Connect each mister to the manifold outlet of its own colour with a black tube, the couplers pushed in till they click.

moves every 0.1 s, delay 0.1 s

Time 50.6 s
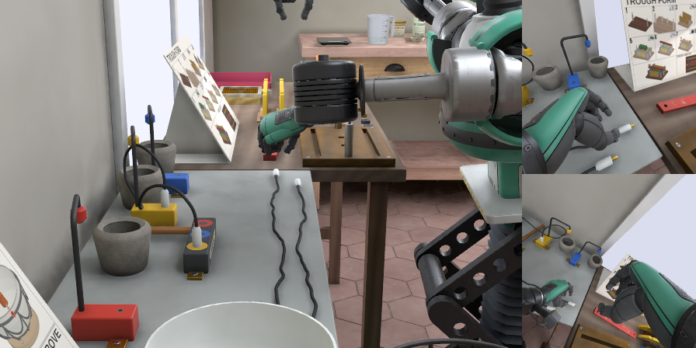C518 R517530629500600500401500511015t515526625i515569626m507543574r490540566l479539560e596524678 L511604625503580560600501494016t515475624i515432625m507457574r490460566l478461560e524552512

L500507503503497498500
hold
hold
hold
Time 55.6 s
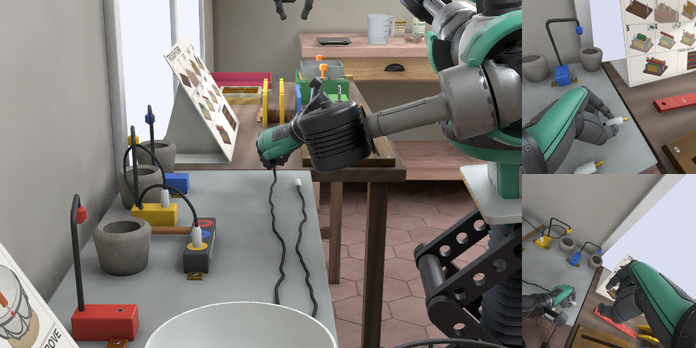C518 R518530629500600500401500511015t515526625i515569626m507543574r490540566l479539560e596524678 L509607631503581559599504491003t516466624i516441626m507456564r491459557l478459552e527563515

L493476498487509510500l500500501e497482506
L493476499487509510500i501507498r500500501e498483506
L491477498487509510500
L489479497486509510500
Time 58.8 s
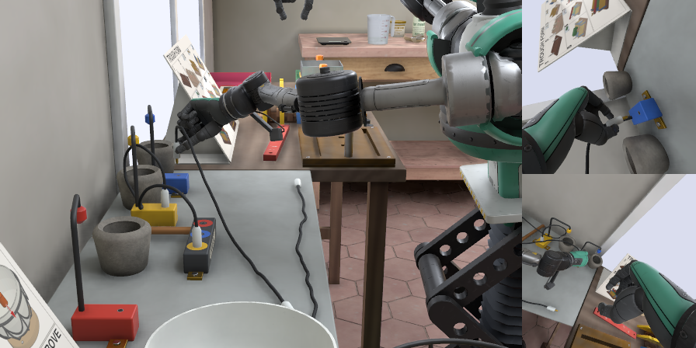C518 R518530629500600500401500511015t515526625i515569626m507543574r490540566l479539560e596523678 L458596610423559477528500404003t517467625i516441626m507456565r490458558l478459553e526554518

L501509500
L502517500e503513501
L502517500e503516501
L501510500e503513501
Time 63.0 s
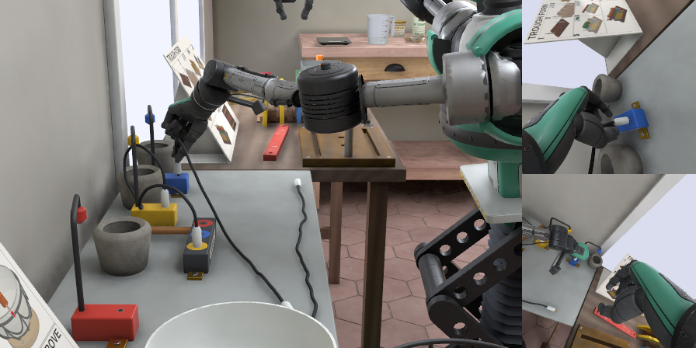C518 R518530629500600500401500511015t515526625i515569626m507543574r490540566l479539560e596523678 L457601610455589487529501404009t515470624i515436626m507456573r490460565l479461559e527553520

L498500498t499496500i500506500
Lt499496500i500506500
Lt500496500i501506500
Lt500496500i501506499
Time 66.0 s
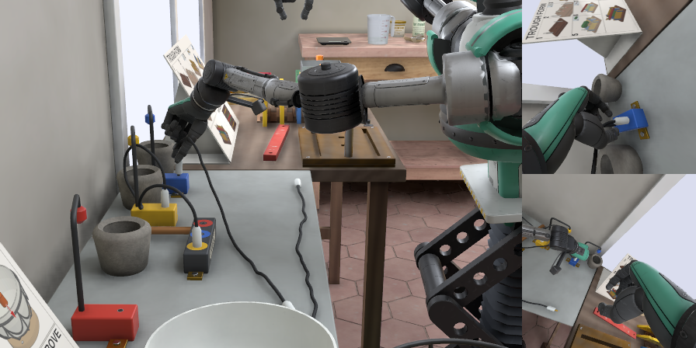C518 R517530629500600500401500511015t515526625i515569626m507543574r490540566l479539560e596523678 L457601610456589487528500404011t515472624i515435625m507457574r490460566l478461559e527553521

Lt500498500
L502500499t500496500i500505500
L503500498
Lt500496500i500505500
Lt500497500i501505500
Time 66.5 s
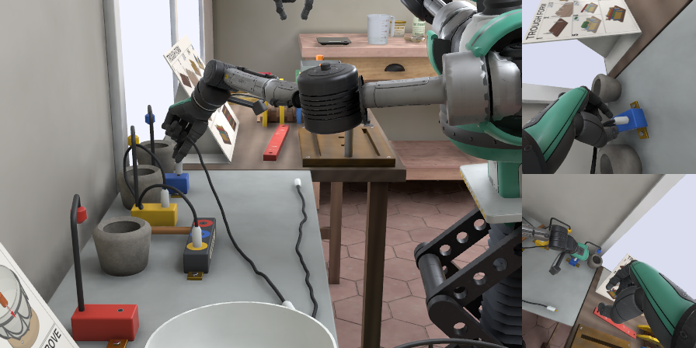C518 R518530629500600500401500511015t515526625i515569626m507543574r490540566l479539560e596523678 L458601610456589487529500404006t515468624i515439626m507457574r490460566l479461559e527553520

Lt500497500i501505500
Lt500497500i501506500
Lt500497500i500501499
Lt500496500i500500499
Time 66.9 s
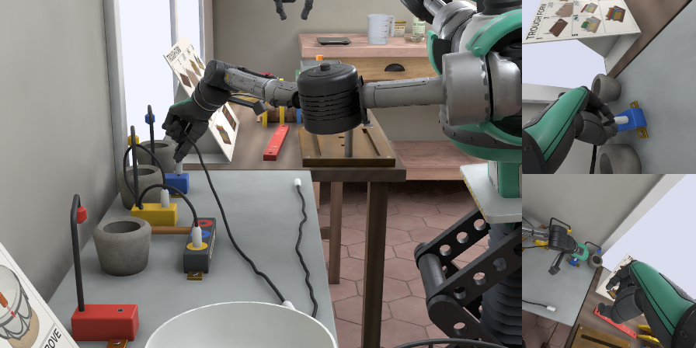C518 R518530629500600500401500511015t515526625i515569626m507543574r490540566l479539560e596523678 L458601610456589487529500404000t515465624i516443626m507457574r490460566l479461559e527553520

L500500500t500496500
L499500501t500497499i501507499
L498500502t501490496i502514496m500500497r500500497l500500498
L498502501t501488495i502516495
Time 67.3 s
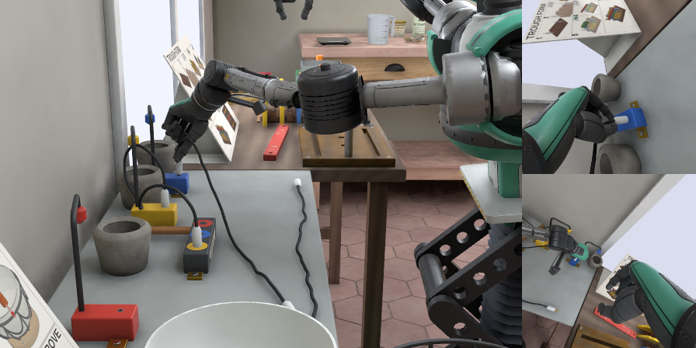C518 R518530629500600500401500511015t515526625i515569626m507543574r490540566l479539560e596523678 L457601610456589487529500404000t515463624i516444626m507457574r490460566l479461559e527553521

L499505499m500500497r500500497l501500497
L500507498t502486495i503514494m500500497r500500497
L500508498t502483494i503517493m500500497r500500497l501499498
Lt503481493i504520491m500500497r500500497l500500498
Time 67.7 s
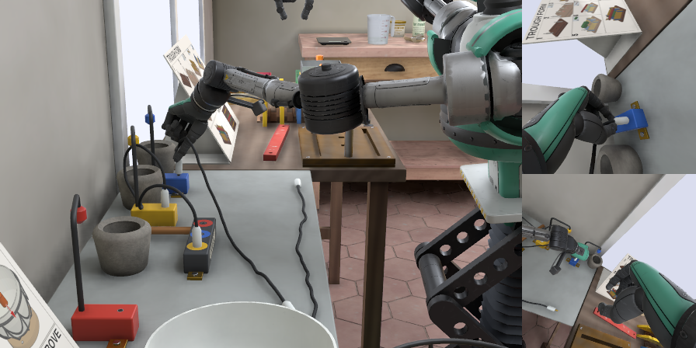C518 R518530629500600500401500511015t515526625i515569626m507543574r490540566l479539560e596523678 L457601610455588487528500404000t515463624i517446625m507457570r490460562l479461556e527553521

L499508498500500499500t503478491i504522489m500500497r500500497l500500498
Lt504476490i505524488m500500497l500500498
Lt505473488i506526486m500500497r500499497l500499498
Li505526486m500500497l500499498
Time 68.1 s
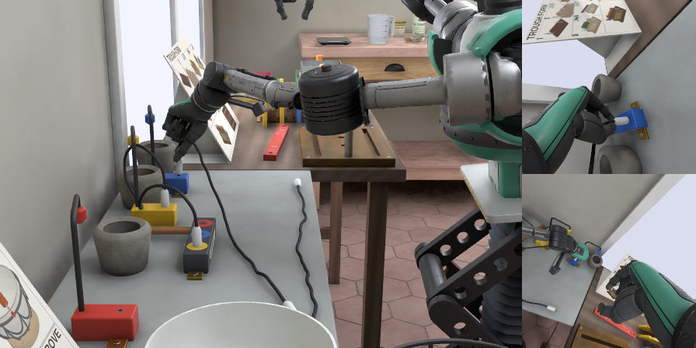C518 R518530629500600500401500511015t515526625i515569626m507543574r490540566l479539560e596523678 L457601610455589488528501404000t513461623i517448625m507456566r490460559l479460554e527553521

Ll500499498
Lm500499498r499499499
Ll500499499
Lm500499499r499499499
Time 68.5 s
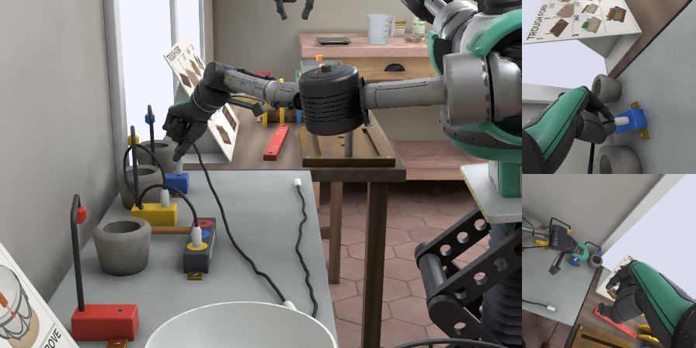C518 R518530629500600500401500511015t515526625i515569626m507543574r490540566l479539560e596523678 L457601610455589488528501404000t513461623i517448625m507456563r490459557l478459552e527554521

Lr500499499
Lr500498499
L499508499
L498508500
L498510499
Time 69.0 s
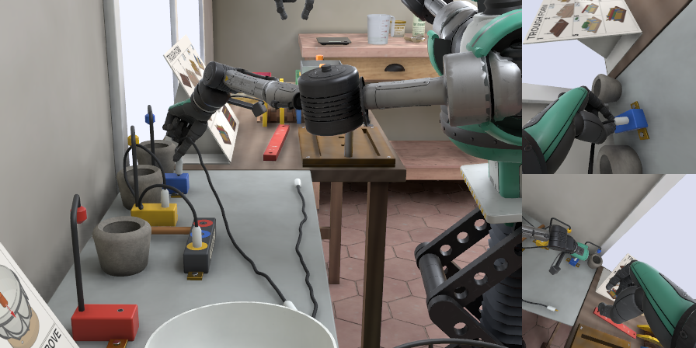C518 R518530629500600500401500511015t515526625i515569626m507543574r490540566l479539560e596523678 L457601610455589488528501404000t513461623i517448625m507455563r490457556l478458551e527554521

L499513498
L500515497
L500517496
Lt507478490
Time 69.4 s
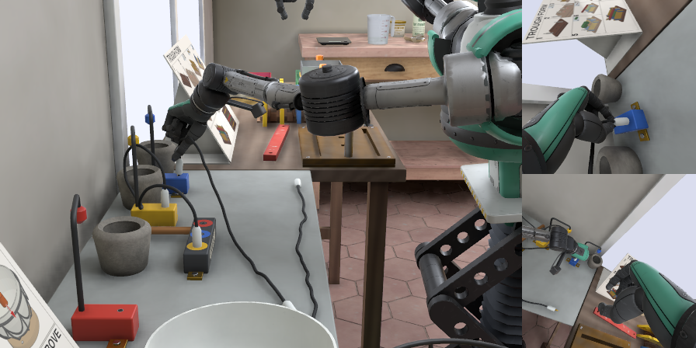C518 R518530629500600500401500511015t515526625i515569626m507543574r490540566l479539560e596523678 L457602611455588489528502404000t511457622i517450624m507455563r490457556l478458551e527554521

hold
hold
hold
hold
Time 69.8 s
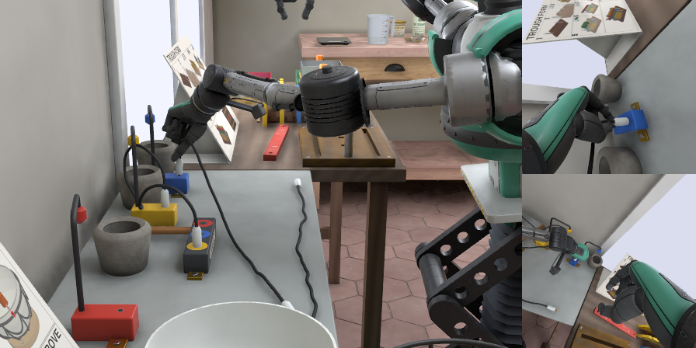C518 R518530629500600500401500511015t515526625i515569626m507543574r490540566l479539560e596523678 L457602611454588489528502404000t511456622i517449624m507455563r490457556l478458551e527554521

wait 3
L500508498499500499500t507481491i504522488m500500501
L501501499500500499500t506493497i502510495m500501504r500502503l500500502
L501499499500500498500t505508502i499493501m500501509r500503508l501503504
L501498498500500496500t504515503i498486502m500501506r500502506l501502507
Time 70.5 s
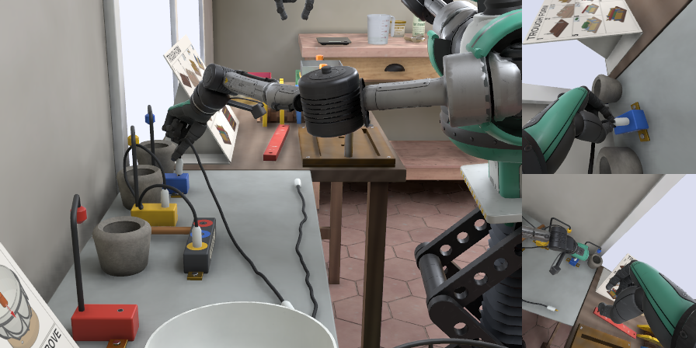C518 R517531629500600500401500511015t515526625i515569626m507543574r490540566l479539560e596524678 L457602611455589489528503404000t511457622i517449624m507456565r490458557l478459552e527554520

L501497498500500494500t504515503i497485502m500500504
L501497499500500494500t503513502i498489501m499500502r500500502l500500504
L500498499t501504500i500497500r500500502
Lt500500499m500500502r500500502
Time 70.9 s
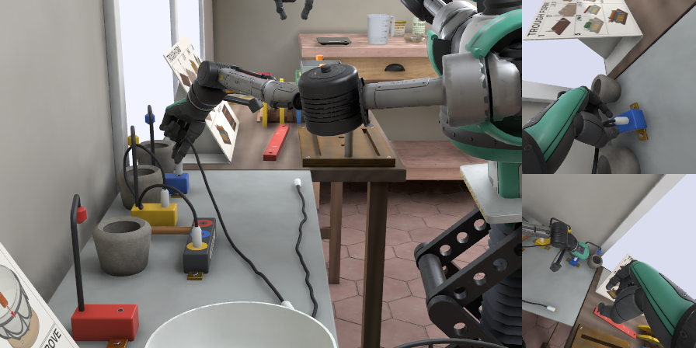C518 R518530629500600500401500511015t515526625i515569626m507543574r490540566l479539560e596523678 L457601610461592489528500404013t516473625i515434626m506456571r490460563l479461559e528553522

Lt499498500i500501500m500500502r500500502
Lm500500502
Lm500500502
Lt500499500
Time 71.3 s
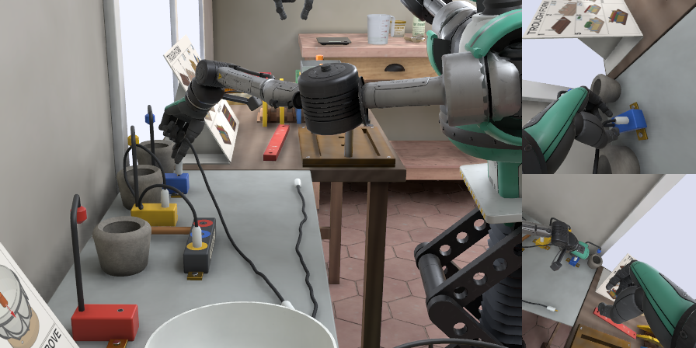C518 R518530629500600500401500511015t515526625i515569626m507543574r490540566l479539560e596523678 L457601610462592489528500404012t515472625i515435626m506456573r490460566l479461559e528553522

L501500500t500496500i500505500
L502500500t500494500i501506500
L502500500t500494500i501506500
Lt500494500i501507500
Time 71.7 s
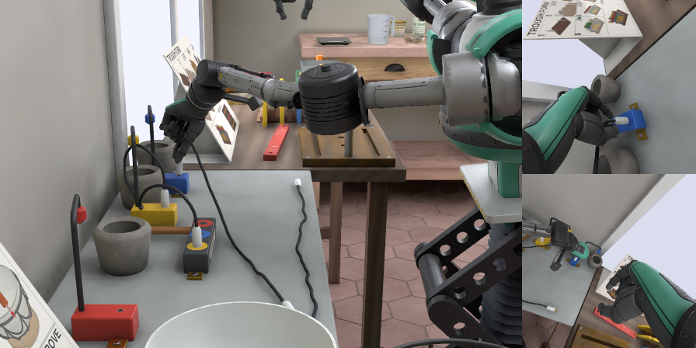C518 R518530629500600500401500511015t515526625i515569626m507543574r490540566l479539560e596523678 L457601610462592489528500404004t515467625i516440626m506456574r490460566l479461559e527553522

L501500500t500494500i501506500
Lt500495500i501506500
Lt500498499i500503499
Lt501488496i502513496m500500498r500500499l500500499
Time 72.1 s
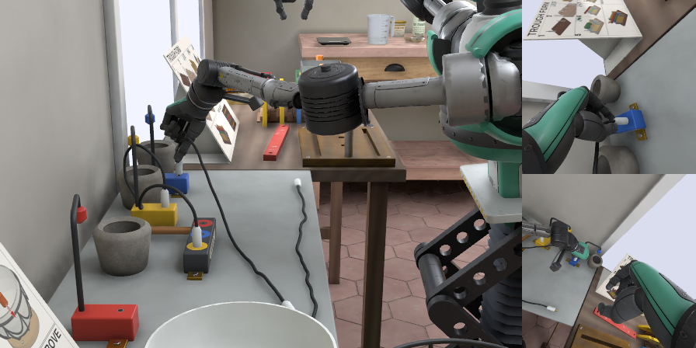C518 R518530629500600500401500511015t515526625i515569626m507543574r490540566l479539560e596523678 L458601610461592489528500404000t515463625i516444627m506456574r490460566l479461559e527553522

Lt501480493i503521492m500500497r500500497l501500497
Lt503475490i505526489
Lt502477491i503525489m500500497r500500497
Lt501484494i500519492m500500497r500500497l500500498
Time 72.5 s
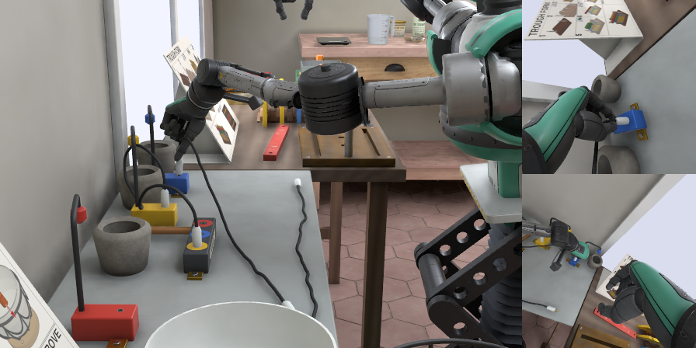C518 R518530629500600500401500511015t515526625i515569626m507543574r490540566l479539560e596523678 L458601610461592489528500404000t514460624i517447626m506456571r490460563l479461556e527553522

Lt502486495i502516494m500500497l500500498
Lm500500497r500499498l500499498
Lt501492497i499510496
Lm499500500r500499500l500499500
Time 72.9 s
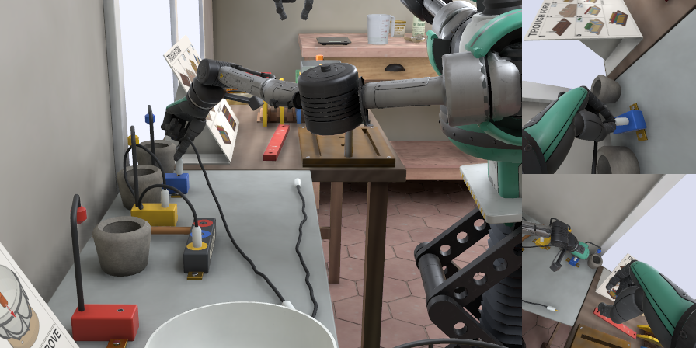C518 R518530629500600500401500511015t515526625i515569626m507543574r490540566l479539560e596523678 L458601610461592489528500404000t513460624i516447626m506456567r490459560l479460554e527553522

Lt503491497i502511496m500500501l500500501
Lt503489497i502513496r500500501
Lt503488496i502514495
Lt503487496i503515494
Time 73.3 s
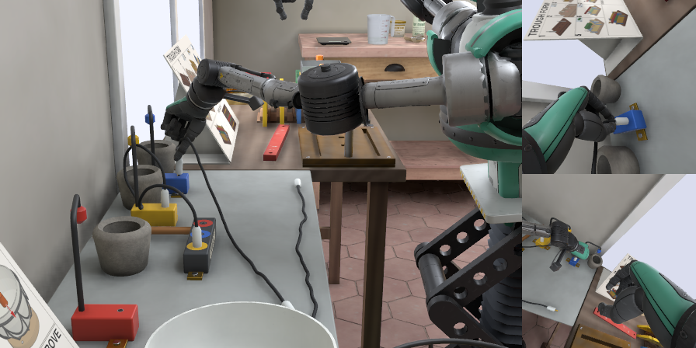C518 R518530629500600500401500511015t515526625i515569626m507543574r490540566l479539560e596523678 L458601610461592489528500404000t513460624i516446626m506456568r490459561l478460555e527553522

Lt503486495i503517494r500500499
L499501499t503485495i503518493m500500499l500500499
L498502500t502487496i501516494e500495501
L498503499t502492498i501509497l501500500e499494501
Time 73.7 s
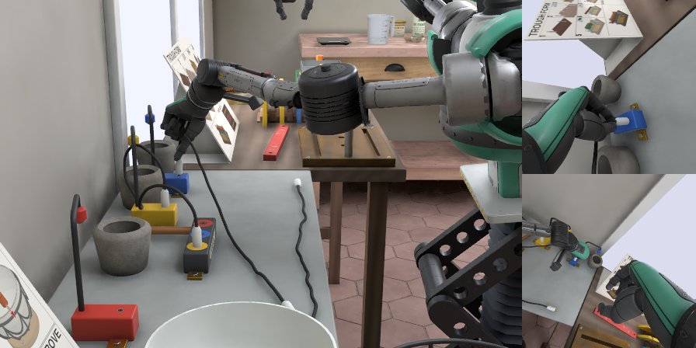C518 R518530629500600500401500511015t515526625i515569626m507543574r490540566l479539560e596523678 L457601610461592489528500404000t514461625i516448626m506456568r490459560l478460554e527552522

L498505498t502490497i502510497m500500501r500500501e499496499
L499506498t502489497i502512496
L499508498t503488496i502514495
Lt503487496i502515495
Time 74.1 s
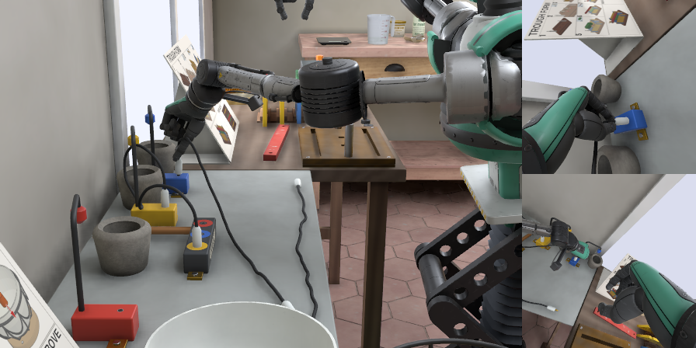C518 R518530629500600500401500511015t515526625i515569626m507543574r490540566l479539560e596524678 L457601610461592490528501404000t513460625i516447626m506456569r490459561l479460555e527551522

Lt503486495i503516494
L499508499t503485495i503517494m500500499r500500499
Lt503483494i503518493
Lt503482493i503518492l500500499
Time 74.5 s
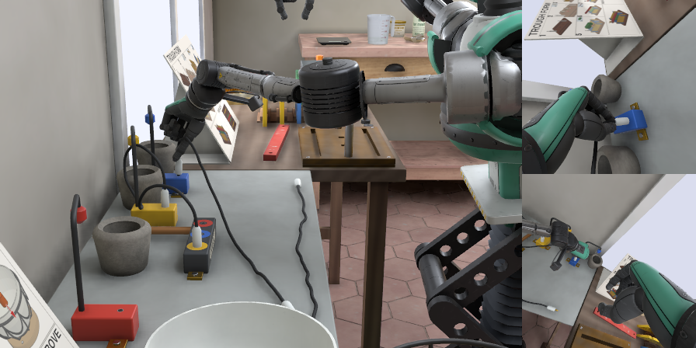C518 R518530629500600500401500511015t515526625i515569626m507543574r490540566l479539560e596524678 L457601610461591490528501404000t513460625i517448626m506456568r490459560l479460555e527551522

Lt504481493i503519492m500500499r499499499
Lt504480492i502521491
Lt505480492m500500499
Lt505479492i504523490m500500499r500499499l500499499
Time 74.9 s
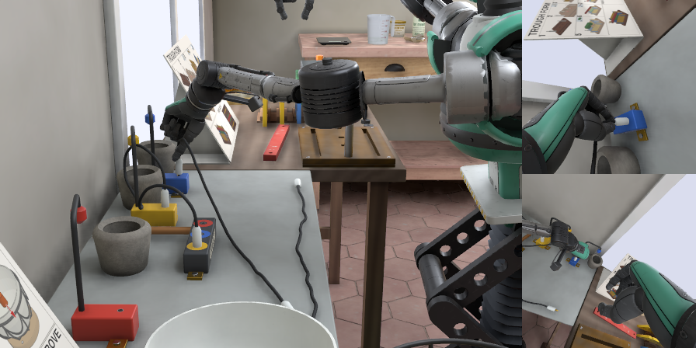C518 R518530629500600500401500511015t515526625i515569626m507543574r490540566l479539560e596524678 L457601610461592490528501404000t512460624i516448626m506456567r490458560l479460554e527551522

Lt505477491i504523489
Lt506476490i505524489m500499499r500500499
Lt506475490i505525488m500499499r500500499
Lt506475489i505526487m500500498l500500499
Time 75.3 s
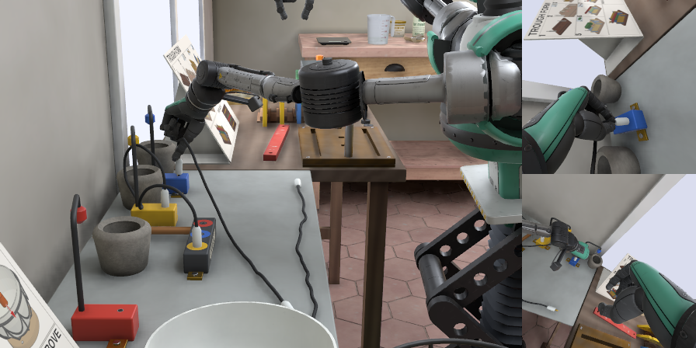C518 R518530629500600500401500511015t515526625i515569626m507543574r490540566l479539560e596524678 L457601610461592490528501404000t512459624i517448626m506456565r490458558l478459553e527551522

Lt506474488i505527486r500499499
Lt506473487i506528485m500500499r500499499
L498507498t506472487i506529485m500499499r500499499l501500499
L498508499t506471486i506530484r500500499
L499510498t507471486m500500499r500500499
L500512498i506530484m500500499r500500499l500499499
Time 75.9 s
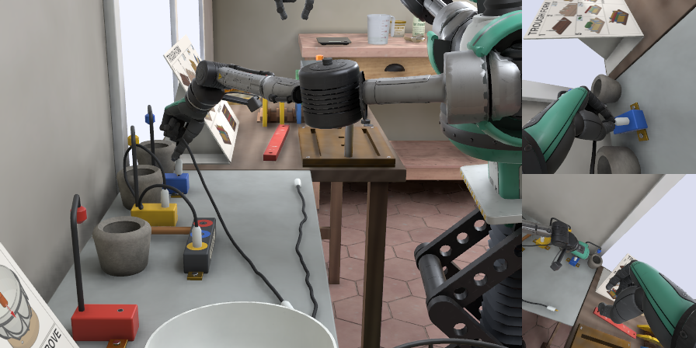C518 R518530629500600500401500511015t515526625i515569626m507543574r490540566l479539560e596524678 L457601610461591490528501404000t511458624i517449625m506455564r490457557l479459552e527552522

L500514497
L500515496
hold
hold
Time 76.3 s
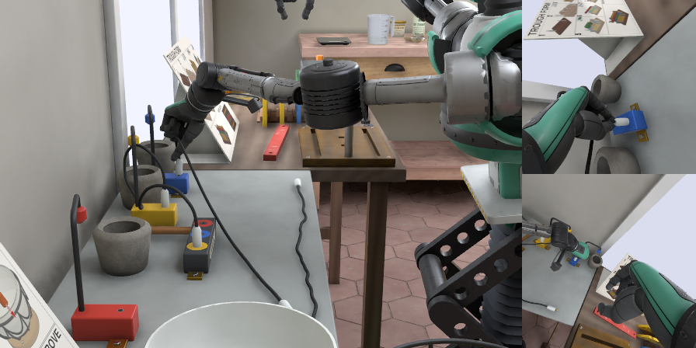C518 R518530629500600500401500511015t515526625i515569626m507543574r490540566l479539560e596524678 L457602610460591491527502404000t511456623i517449625m507455563r490457556l478458551e527552522

hold
L499514497
hold
L500508498499500499500t507481491i504523488m500500502r500500501l501501501
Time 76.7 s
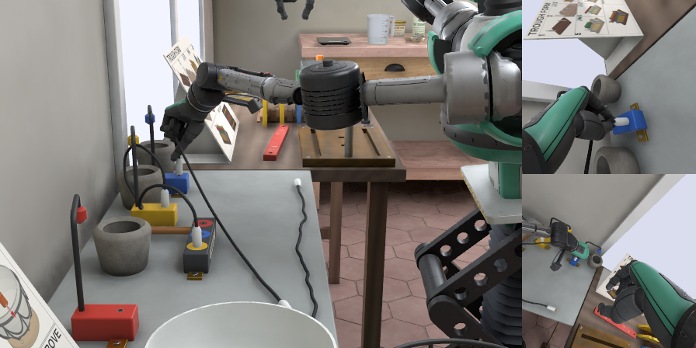C518 R518530629500600500401500511015t515526625i515569626m507543574r490540566l479539560e596524678 L457602610460591490528502404000t510455623i517449625m507455563r490457556l478458551e527552522

L501501499500500500500t506498498i501505497m500501506r500502503l501502503
L501500500t505513502i499489500m500501510r500503506l501503506
L501499499499500499500t505517502i498486500m500502508r500502507l500501505
Lt505516502i498485500m500500506r500501506l500501503
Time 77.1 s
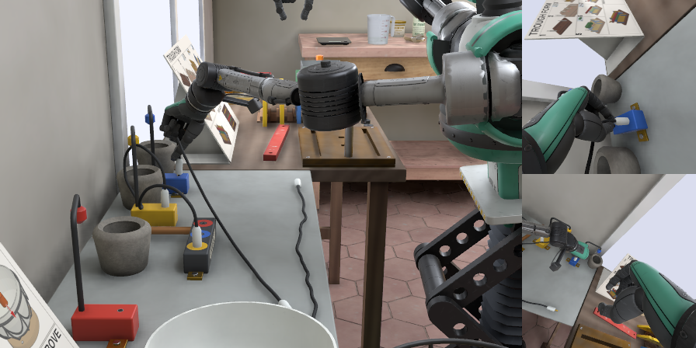C518 R517531629500600500401500511015t515526625i515569626m507543574r490540566l479539560e596524678 L457602610461591491528502404000t513461623i516445625m507456570r490460561l479461555e527552521

L501497499499500499500t502510501i499492500r500499503l500500502
Lt500502500i500498500r500500502l500500502
L500499500l500500502
Lt499498500
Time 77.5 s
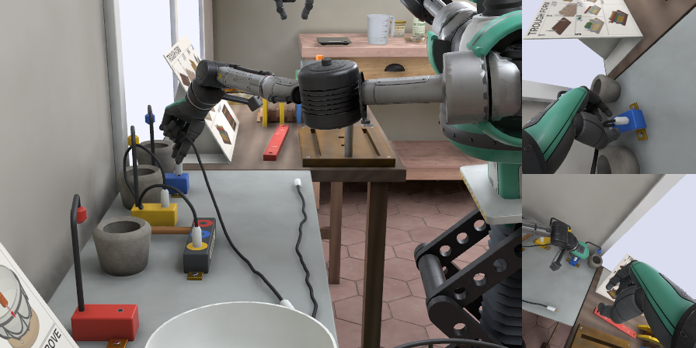C518 R518530629500600500401500511015t515526625i515569626m507543574r490540566l479539560e596524678 L457601610462592489527500404013t516473625i515434625m507456574r490460565l479461558e527551522

hold
Lt500498500
L501500500t500494500i500504500
L502500499
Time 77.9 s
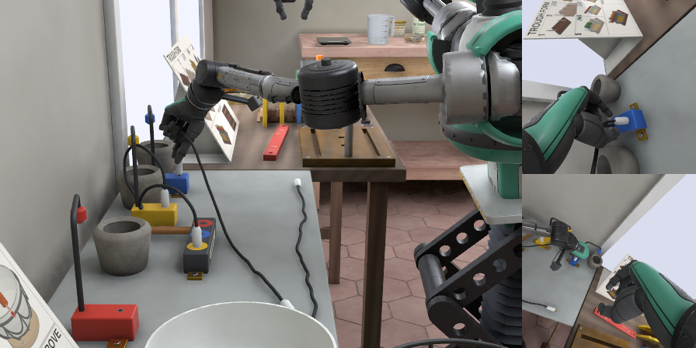C518 R518530629500600500401500511015t515526625i515569626m507543574r490540566l479539560e596524678 L457601610462592489528500404011t515471625i516435625m507456574r490460566l478461559e527551522

L502501499t500495500i500504500
Lt500495500i500504500
Lt499495500i500504500
Lt499495500i500505500
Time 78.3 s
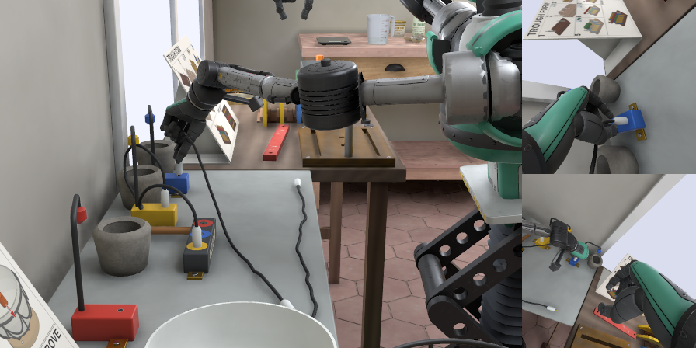C518 R518530629500600500401500511015t515526625i515569626m507543574r490540566l479539560e596524678 L458601610462592490527500404002t515465625i516440625m507456574r490460566l478461559e527552521

Lt500497500i501505500
Lt500500499
Lt501491497i501507497m500500499r500500499
L499500500t502483494i502514494m500500497r500500497l501500498
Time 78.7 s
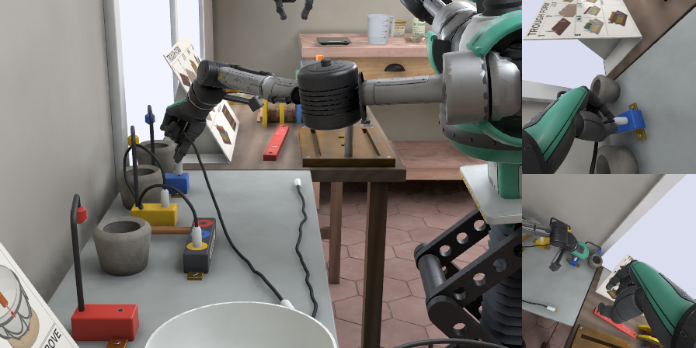C518 R518530629500600500401500511015t515526625i515569626m507543574r490540566l479539560e596524678 L458601610462592490527501404000t515463625i516443626m507456574r490460566l478461559e527551521

L498500500t503475490i504521490
L499501500m500500497r500500497l501499497
L500504499t502484494i503515494m500500497r500500497
L500506499t501486495i502513495m500500497r500500497l501500498
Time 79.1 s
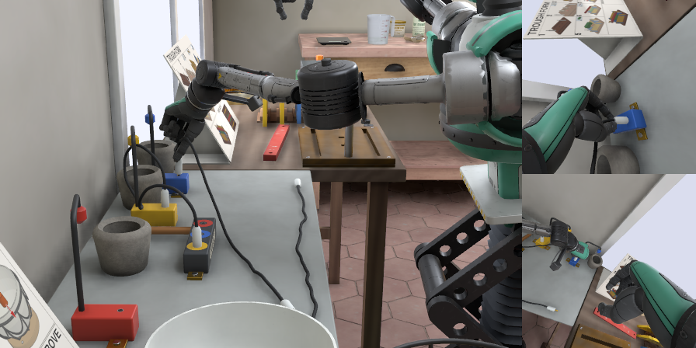C518 R518530629500600500401500511015t515526625i515569626m507543574r490540566l479539560e596524678 L457601610462592490528501404000t515460624i516445625m507456571r490460563l479460556e527552521

L500508498t502483494i503516494m500500497r500500497l500500498
Lt503480492i504519492m500500497r500500497l500500498
Lt503477490i504521490m500500497l500500498
L499508499t504475488i505524488m500500497r500499498l500499498
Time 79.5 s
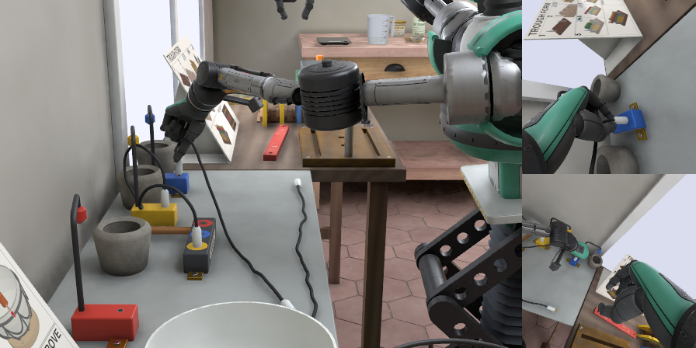C518 R518530629500600500401500511015t515526625i515569626m507543574r490540566l479539560e596524678 L457601610461592490527501404000t514459624i516444625m507456567r491460559l479460554e527552521

Lt504472487i505526487m500500497l500499498
Lt506475488m500500497r499499498
Lm500500497r499499499l500499499
Ll500499499
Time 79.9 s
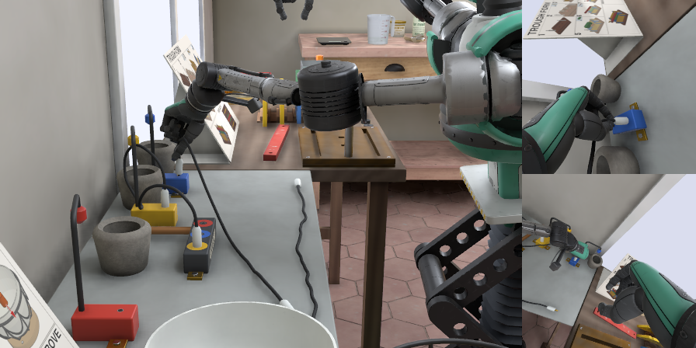C518 R518530629500600500401500511015t515526625i515569626m507543574r490540566l479539560e596524678 L457602610461592490527502404000t511454622i517448624m507455564r490459557l479459552e527552521

Lr500498499
hold
hold
L500506498
